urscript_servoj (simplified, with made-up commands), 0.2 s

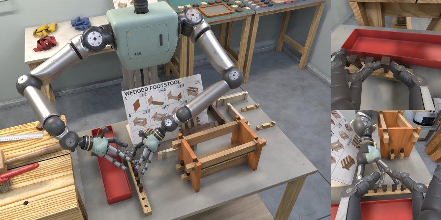R joints 31 70 -41 101 -55 37 116, 479 -229 1045, 8 89 -46, 99 -4 10, 22, tips 0 -21 145, 23 101 131, 0 19 146, -23 102 129. L joints 61 21 -105 98 -7 -12 145, 442 -196 924, 16 -84 -52, -99 -13 -10, 10, tips 0 14 144, 23 -81 144, 0 -14 146, -23 -85 142. Torso joints 844. Base. Camera 1364 -324 1995, -72 23 -65, 33 94 -3
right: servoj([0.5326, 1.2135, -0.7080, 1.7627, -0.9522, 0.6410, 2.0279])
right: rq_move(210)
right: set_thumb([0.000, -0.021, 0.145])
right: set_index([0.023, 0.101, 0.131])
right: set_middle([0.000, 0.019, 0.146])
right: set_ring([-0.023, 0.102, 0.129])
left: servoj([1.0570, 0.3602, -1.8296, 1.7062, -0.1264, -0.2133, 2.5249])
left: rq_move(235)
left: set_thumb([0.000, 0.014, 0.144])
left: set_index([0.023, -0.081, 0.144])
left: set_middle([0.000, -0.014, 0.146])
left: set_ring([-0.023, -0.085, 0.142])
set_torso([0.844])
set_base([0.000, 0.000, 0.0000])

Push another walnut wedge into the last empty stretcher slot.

right: servoj([0.5312, 1.2142, -0.7073, 1.7654, -0.9506, 0.6395, 2.0293])
right: set_index([0.023, 0.104, 0.128])
left: servoj([1.1101, 0.4240, -1.7979, 1.8388, -0.1856, -0.2772, 2.5780])
left: rq_move(255)
left: set_thumb([0.000, -0.015, 0.128])
left: set_index([0.023, -0.078, 0.145])
left: set_middle([0.000, 0.028, 0.117])
left: set_ring([-0.023, -0.083, 0.143])
set_base([0.000, 0.000, 0.0002])
